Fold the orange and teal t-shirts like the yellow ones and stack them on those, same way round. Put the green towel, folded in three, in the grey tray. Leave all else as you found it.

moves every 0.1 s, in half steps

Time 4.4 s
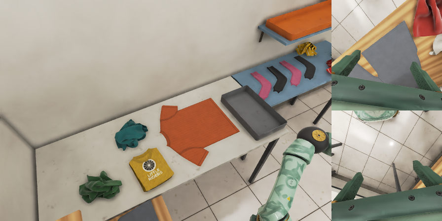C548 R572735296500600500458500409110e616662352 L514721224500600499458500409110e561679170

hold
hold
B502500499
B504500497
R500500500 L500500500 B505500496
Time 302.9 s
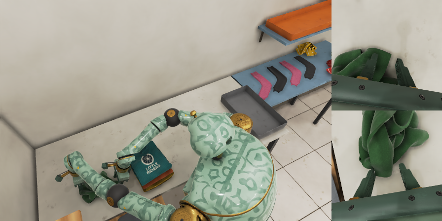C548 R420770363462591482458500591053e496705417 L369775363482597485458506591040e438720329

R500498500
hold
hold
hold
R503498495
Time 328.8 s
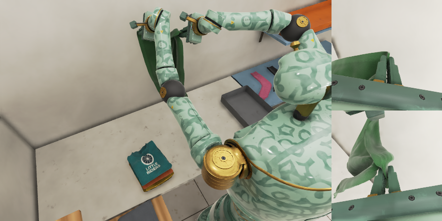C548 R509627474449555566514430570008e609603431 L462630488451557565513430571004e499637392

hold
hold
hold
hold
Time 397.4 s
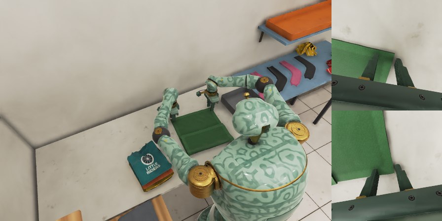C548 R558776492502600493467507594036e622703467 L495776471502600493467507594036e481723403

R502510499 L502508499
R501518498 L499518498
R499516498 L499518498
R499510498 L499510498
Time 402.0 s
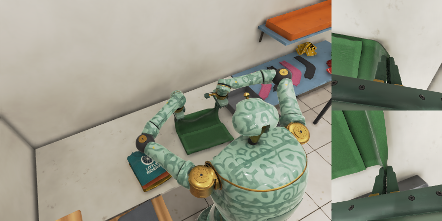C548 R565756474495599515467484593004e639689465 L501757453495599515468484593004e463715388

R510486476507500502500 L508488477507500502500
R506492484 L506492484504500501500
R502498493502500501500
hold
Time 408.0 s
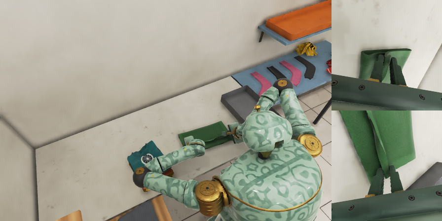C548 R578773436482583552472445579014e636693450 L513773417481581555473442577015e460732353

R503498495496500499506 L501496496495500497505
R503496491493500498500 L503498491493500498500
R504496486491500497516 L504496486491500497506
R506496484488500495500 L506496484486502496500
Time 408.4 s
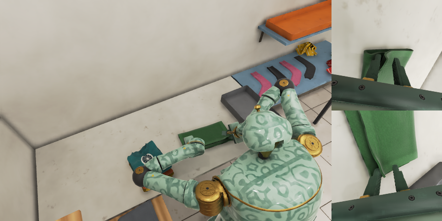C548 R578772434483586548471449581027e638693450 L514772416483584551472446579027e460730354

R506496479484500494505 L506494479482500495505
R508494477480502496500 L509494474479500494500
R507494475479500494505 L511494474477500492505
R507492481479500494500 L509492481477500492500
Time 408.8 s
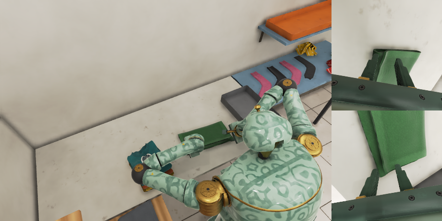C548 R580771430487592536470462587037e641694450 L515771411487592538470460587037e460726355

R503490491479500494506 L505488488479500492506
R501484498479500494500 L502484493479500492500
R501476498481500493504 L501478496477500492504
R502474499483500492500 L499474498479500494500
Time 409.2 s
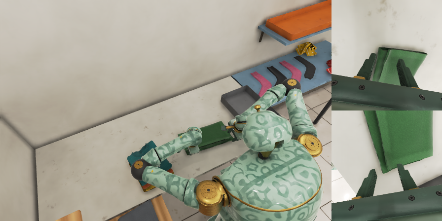C548 R580768429492597522468477592047e646693449 L516768409493597522468477592046e460720358

R500476500486500494500 L499476498484500494500
R499482498489500497500 L502482499491500497500
R499488498 L502488499493500498500
L500492500
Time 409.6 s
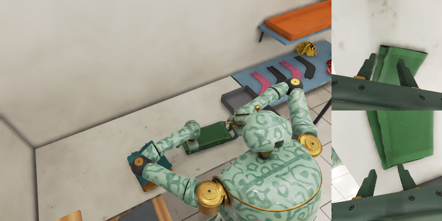C548 R580764429495599514468485593047e648692449 L516764409496599513467486593047e460716360

R500498500500500500500
L499500498
hold
hold
hold
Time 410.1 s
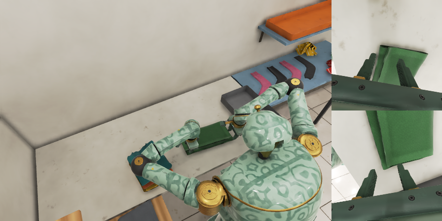C548 R580764429495599514468485593047e648692449 L516764409496599513467486594047e460716360

R496504499498500499503 L507504504500500500503
R488510501498502499505 L515510508498502501504
R482520503496502499500 L520518513498502499500
R480526502496502499500 L524524516498502499500
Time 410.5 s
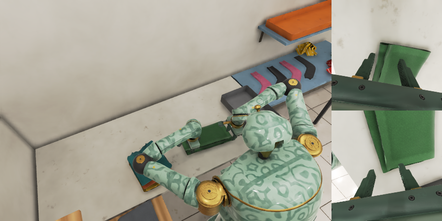C548 R578766429496599512468488594052e645694450 L519766411496599512468488594051e462717363

R484530501 L521528515498502499500
R490530501498500499500 L515530510
R494526500 L510528505
R498518499 L505522503500500500500
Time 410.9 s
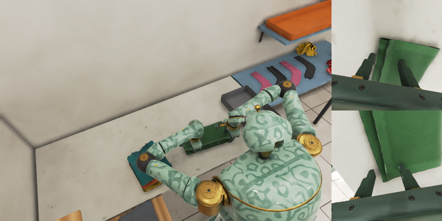C548 R575773429497600509469490594052e642698451 L522773413497599510469489594051e465722366

R500508500 L502510499
R500502500
hold
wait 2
R501500498 L502502499
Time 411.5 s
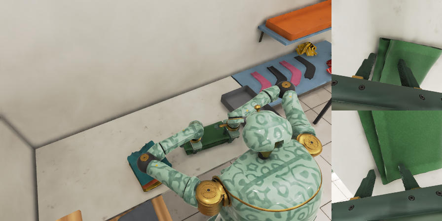C548 R575774430497600509469490594052e641699451 L522774413497599510469489594051e465723366

R500510500 L500510500
R500520500 L500520500
R500516500 L500518500
R502508499 L500508500
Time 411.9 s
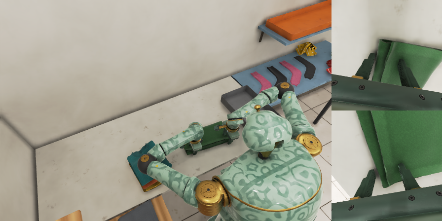C548 R575777430497600509469490594052e641701451 L522777414497599510469489594050e466725366

R502504499 L502504499
R500504500 L502506499
R500504500 L500506500
L500506500
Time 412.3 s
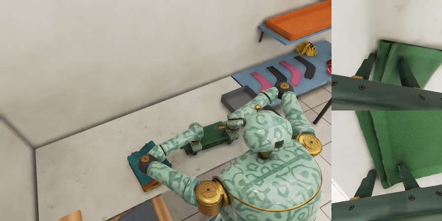C548 R575778430497599510469490594051e641701451 L522778414497599510469489594051e466726366

hold
R500504500
L500504500
R502504499500500500496 L500504500498500501497
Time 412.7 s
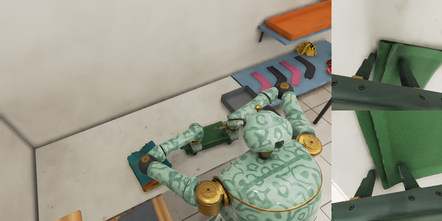C548 R575778430497599510469490594052e641701451 L522779414496599511469489594050e466726366

R500504500 L500504500
R501504502498500501495 L501506502499500498494
R501502502 L499504502499500498500
R499504502499502498494 L499504502498500499495
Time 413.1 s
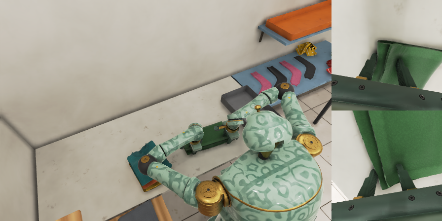C548 R575778430496599510469489594043e641701451 L522779414497599511469488594042e466726366

R499504504 L499506504
R499504504498500501496 L499506502498500501495
R499504504498500501500 L499504504
R499504504498500499495 L499504502498500501495
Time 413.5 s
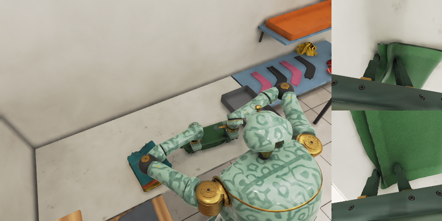C548 R575778431496599510469489594033e641701451 L522779415496599511469489594032e466726366

L497506505
R499504504500500500495 L499506502499500498495
R500506506 L499506502
R499504504500500500493 L499506502498500499495
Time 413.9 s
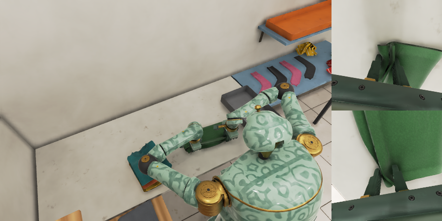C548 R574778432497599510469489594025e641701451 L522778416497599511469488594023e466726366

R500504506 L497506505
R499506504498500499490 L497506505498500501490
R497506509498500499491 L497506509500500500490
R496504514500500500493 L495506510498500501494
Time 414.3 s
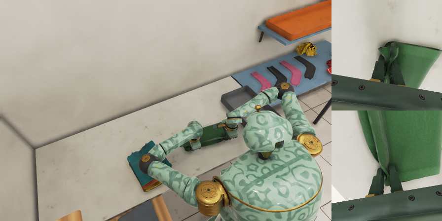C548 R574778433497599510469490594014e641701451 L521778417497599511469489594012e466726367

R497504511500500500493 L495506510498500501494
R500506506500500500494 L495506506500500500495
R501506502500500500495 L498506501500500500495
R501506502500500500495 L498506501500500500495
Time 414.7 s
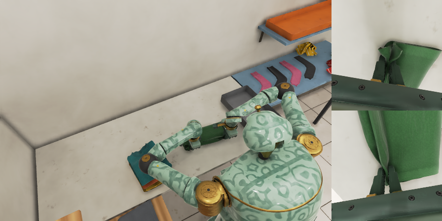C548 R573777434496599510469489594010e641701451 L521778418497599510469489594010e467726367

R501506502
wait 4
R500498500 L496498501
R501490502 L497490503
R499478504 L497474505
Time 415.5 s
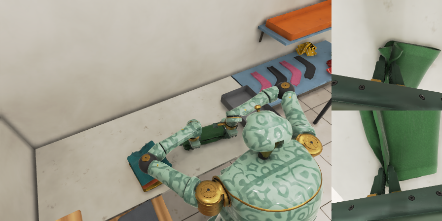C548 R573776434496599510469489594008e641700451 L521777418497599510469489594010e466725367

R498464507 L497460505
R497456509 L497454509
R495454512 L495454512
R495456518 L494454516
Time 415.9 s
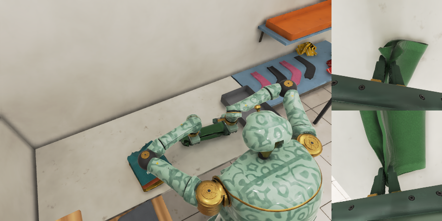C548 R573768436496599510469490594008e642696450 L520768420497599510469490594010e466719369

R494458523 L492456521
R493462525 L491460526
R491466526 L491464528
R492474521 L492474521
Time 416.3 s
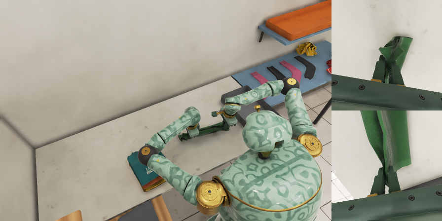C548 R571760442497599510469490594008e643691449 L518760426497599510469490594010e468713371

R496484514 L494484514
L498492507
R501498502
hold
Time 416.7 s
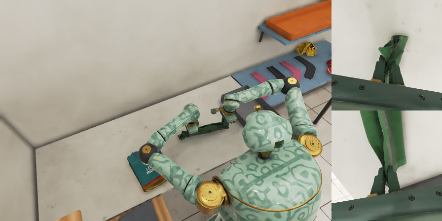C548 R570758444497599510469490594008e643690449 L518758428497599510469490594010e468711372

hold
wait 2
R501494498 L499494498
R501482498e503486495 L499480498501500502500e503468495
R501464498e503472489 L501464498e507442489
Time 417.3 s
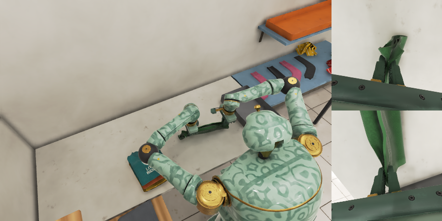C548 R570756444497599510469490594008e643689448 L517756428497599510469489594010e468709371

R503450497e504460484 L503450495e511428486
R503444497e504454484 L501442496e510428485
R500450500e504456484 L500448500e511438486
R500454500e502456485 L500454500e511444488
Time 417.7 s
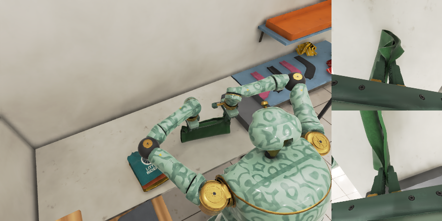C548 R570745443496599510469490594008e644679445 L518744428496599510469489594010e471694369

R501458498e502458487 L499458498e509450489
R502462499e501462489 L499462498e509456489
R500462500e500462487 L500462500e510454491
R501464502e501464489 L500464500e510456491
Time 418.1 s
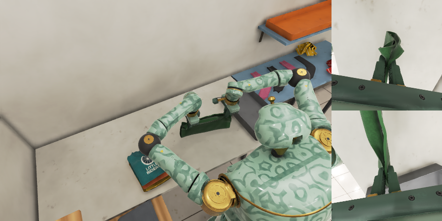C548 R570736443497599510469490594008e644671442 L518736427497599510469489594010e473683367

R500472500e499468490 L500470500e510462491
R500486500 L500486500e507476494
hold
L498502501
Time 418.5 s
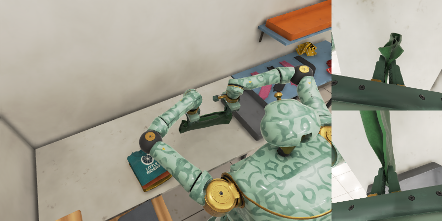C548 R570733443497599510469490594008e644667441 L518733427497599510469489594010e475678365

hold
L499496498500500500500
hold
hold
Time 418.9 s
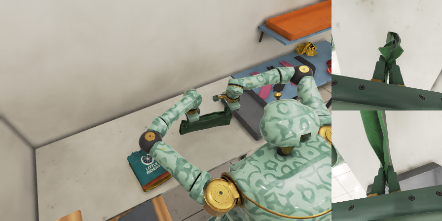C548 R570733444497599510469490594008e644667441 L518733428497599510469489595010e475678366

L500498500
R500498500500502500500
R499498496500504500500 L500496500500504500500
R495496491500506500500 L497496503500508500500
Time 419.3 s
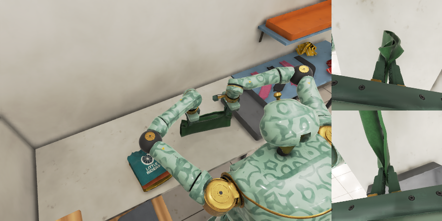C548 R570733444497599510470490595008e644667441 L517733428497599510470490595010e475678366

R492496488500512500500 L494496508500512500500
R487494483500516500500 L491494513500516500500
R483492478500522500500 L489492518502520499500
R482490474500526500500 L487490520502524501500
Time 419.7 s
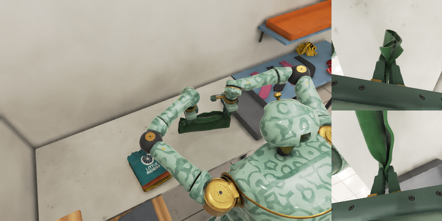C548 R567732440498599510481490598008e640666441 L515732431498599510481490598010e475679366

R479490471500526500500 L487490520501528502500
R479490471500526500500 L487490520500528500500
R477492471500528500500 L485490521500528500500
R477492471500528500500 L485490521502528499500
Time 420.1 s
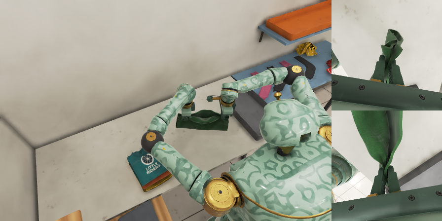C548 R562730434500599510501490599008e634665440 L512730436500599510501490599010e476681368

R479490471500528500500 L485492521502528501500
R479490471500528500500 L486490523501528502500
R479490473500528500500 L488490522501528502500
R479492473500528500500 L487490520500528500500
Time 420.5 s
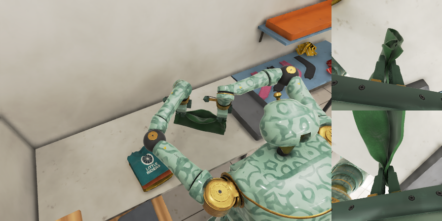C548 R558728428502599510521490597008e627665439 L509728441502599510522490597010e478682370

R479490471500528500500 L485490521500528500500
R477490471500528500500 L485490521502528499500
R479492473500526500500 L487492520502526501500
R482492474500524500500 L487492519501524502500
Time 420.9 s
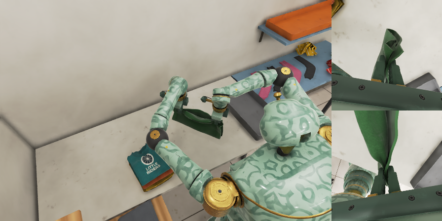C548 R553727422504599509541490591008e620665437 L506727445505599510541489591010e481684372

R485492477500520500500 L490492515500522500500
R489494483500516500500 L493494512502516499500
R490496488501512502500 L496496507502512501500
L497496503
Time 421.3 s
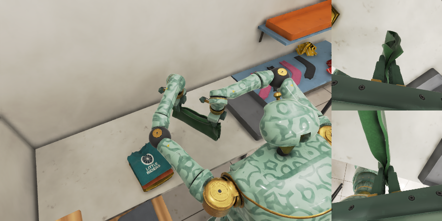C548 R550726419505599509552490585008e616665436 L504726448506599509552489585010e483684374

R499498496500502500500 L498496501500504500500
L500498500500502500500
hold
hold
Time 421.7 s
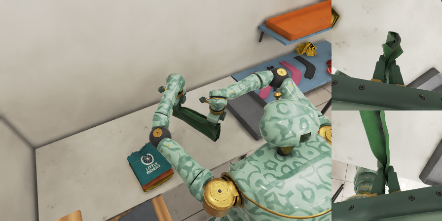C548 R550726418505599509552490585008e616665436 L504726448506599509553489584010e484684374

hold
B501498496
B504494487
B508488476
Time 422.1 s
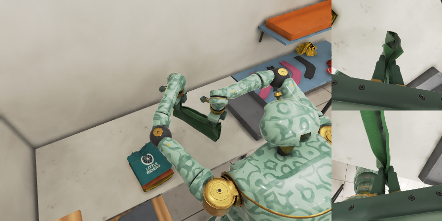C548 R552725420506599509554490584008e618665437 L506725450506599509554489583010e485684377

B511482466
B513477457
B516473449
B518470443
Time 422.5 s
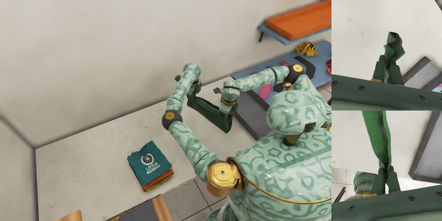C548 R571725433507599508564490576008e639665442 L529726470507599508564489576009e499684399

B518467439
B519465435
B520466435
L501496498 B520466435
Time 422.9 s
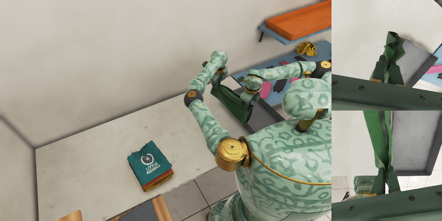C548 R603726450508599507577490563008e671665445 L569725493508599507577489563009e526684430

B518468440
B517470444
B515474450
B512478458
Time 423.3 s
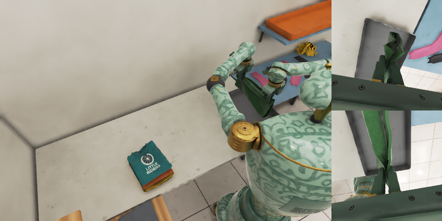C548 R633726459509600505587490549008e699665442 L608725507509599505587489549009e554684452

B510483468
B507489478
B504494488
hold
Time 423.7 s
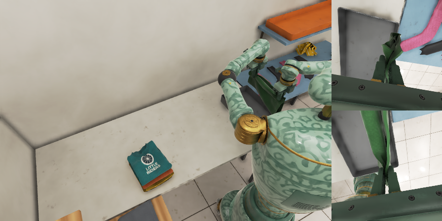C548 R647726461509600504590490543008e711665439 L625726511509599505590490542009e567684459

hold
hold
hold
hold
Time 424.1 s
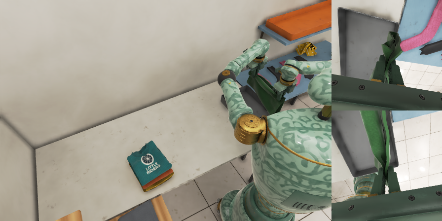C548 R646726460509599504590490543008e711665439 L624725511510599505590489542009e567684459

hold
hold
hold
hold
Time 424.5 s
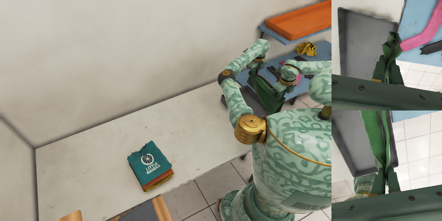C548 R646726460509599504590490543008e711665439 L624725511510599505590489542009e567684459

hold
hold
hold
hold
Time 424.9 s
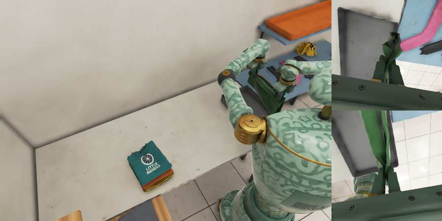C548 R646726460509599504590490543008e711665439 L624725511510599505590489542009e567684459

hold
hold
hold
hold
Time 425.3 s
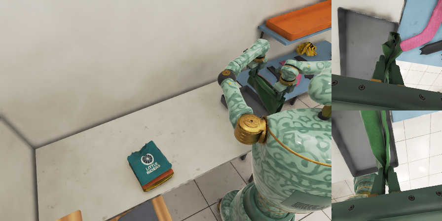C548 R646726460509599504590490543008e711665439 L624725511510599505590489542009e567684459

hold
hold
hold
hold
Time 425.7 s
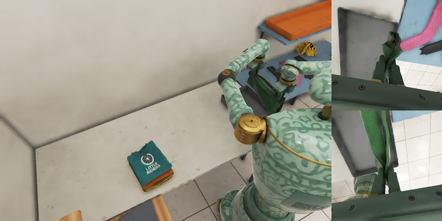C548 R646726460509599504590490543008e711665439 L624725511510599505590489542009e567684459

hold
hold
hold
hold
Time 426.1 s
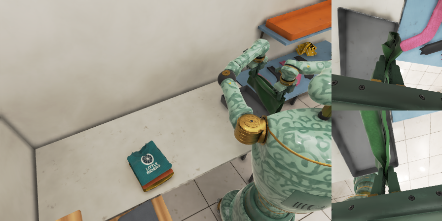C548 R646726460509599504590490543008e711665439 L624725511510599505590489542009e567684459

hold
R498502499 L498502499
R497506497 L495506497
R492514494 L492512494
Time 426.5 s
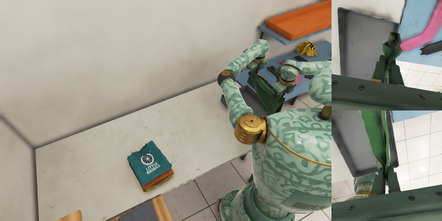C548 R646726460509599504590490543008e711665439 L624726510510599505590489542009e566684459

R489520493 L489518491
R487528491 L485528490500500500500
R486534489500500500500 L485532490
R487538491500498500500 L485536492
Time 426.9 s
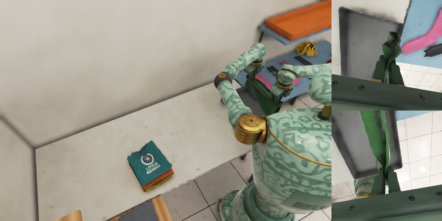C548 R643732459509599504590490543008e709669441 L621732509510599505590489543009e562688459

R488538493 L488538493500500500500
R490538495 L490540495
R493542496502500499500 L493540496502500499500
R494542495501500498500 L494542495501500498500
